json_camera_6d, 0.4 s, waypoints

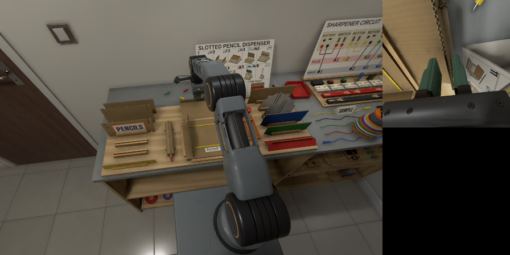R 29 -171 921, 0 57 82, -14 -81 57, 20. Base. Head -8 55. Camera 753, 0 -57 -82
{"arm": {"position": [0.029, -0.171, 0.921], "rotation": [-0.990, 0.112, -0.080, -0.138, -0.812, 0.568], "gripper": 0.020}, "base": [0.000, 0.000, 0.000], "head": [-0.141, 0.959]}

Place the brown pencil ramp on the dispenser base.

{"arm": {"position": [0.029, -0.158, 0.938], "rotation": [-0.991, 0.110, -0.078, -0.135, -0.813, 0.566], "gripper": 0.020}, "base": [0.000, 0.000, 0.000], "head": [-0.142, 0.959]}
